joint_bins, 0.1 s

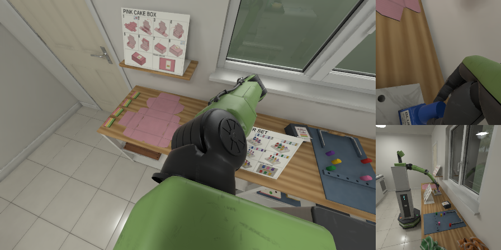R joints -54 65 54 -1 95, 72 -741 861, -20 -14 -97, 70 -71 -4, 10, tips 14 28 124, 16 62 125, 7 44 63, -10 43 56. Torso joints 841. Base. Head -72 56. Camera 71 -66 1585, 17 -53 -83, -95 -31 0

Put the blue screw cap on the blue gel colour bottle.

127 128 129 127 130 0 126 122 130 128 134 130 128 128 128 128 128 128 128 128 128 128 128 128
